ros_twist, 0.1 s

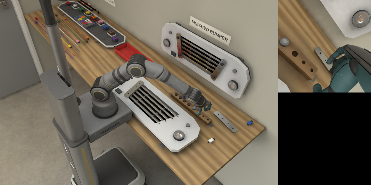R 468 -367 100, -2 -12 -99, 100 -7 -1, 32, tips 12 8 91, 13 69 92, 5 37 62. Base. Camera -377 -865 1162, 44 56 -70, 78 -62 0

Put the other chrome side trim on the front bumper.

twist: {linear: {x: 0.214, y: -0.031, z: -0.002}, angular: {x: -0.36, y: 0.05, z: -0.22}}
gripper: {position: 0.031}
thumb: {thumb_x: 0.000, thumb_y: 0.000, thumb_z: 0.000}
index: {index_x: 0.000, index_y: 0.000, index_z: 0.000}
middle: {middle_x: 0.000, middle_y: 0.000, middle_z: 0.000}
cmd_vel: {linear: {x: 0.000, y: 0.000}, angular: {z: 0.00}}
